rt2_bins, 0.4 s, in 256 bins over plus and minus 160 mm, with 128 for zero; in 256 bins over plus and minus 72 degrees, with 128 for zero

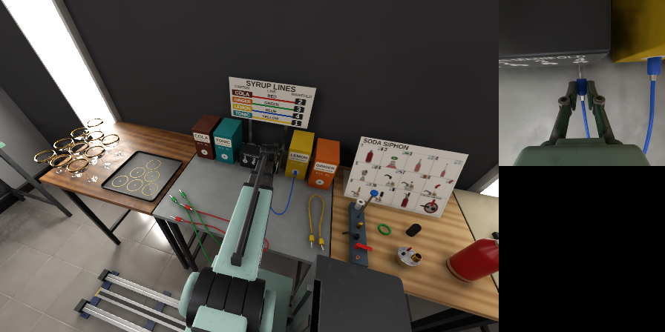R 92 -663 60, -1 -40 -91, -100 2 0, 17. Base. Head -73 45. Camera -21 93 857, 21 -68 -71, -96 -29 0

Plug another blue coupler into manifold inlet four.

0 128 120 128 128 128 128 255 128 128 128 128 128
